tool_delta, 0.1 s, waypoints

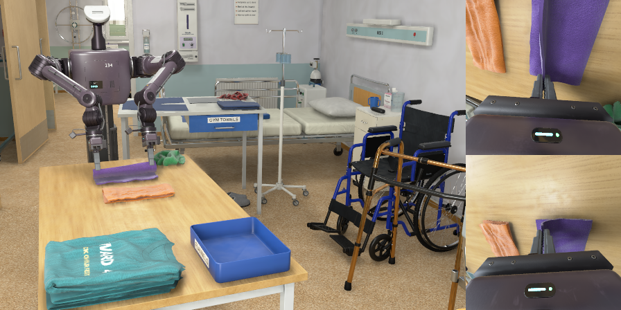R -559 622 2028, 11 95 -29, -33 31 89, 3. L -350 626 2118, 10 95 -30, -33 31 89, 3. Base. Camera 1530, 0 27 96, 100 0 0

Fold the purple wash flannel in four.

R499496522501500500497 L499496522501500500497 B501500500
